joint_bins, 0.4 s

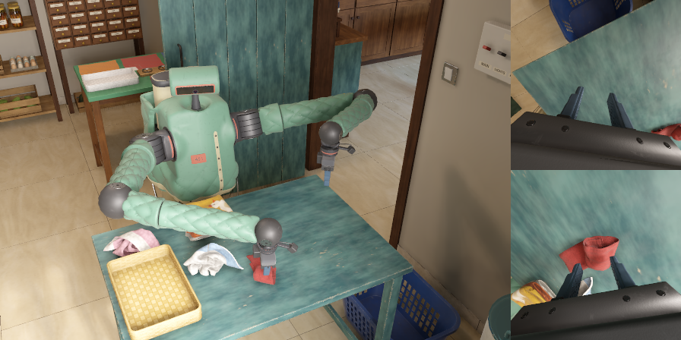R joints 106 31 -105 86 -58 89 -15, 816 -86 73, -29 12 -95, 87 -38 -32, 51. L joints 114 67 -95 125 106 -98 -71, 594 324 161, 0 0 -100, 76 -65 0, 44. Torso joints 449. Base. Camera 1937 -736 1282, -74 40 -54, 48 87 -1

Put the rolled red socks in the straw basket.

130 129 123 126 116 119 131 124 128 128 128 128 128 128 128 103 127 128 128 128
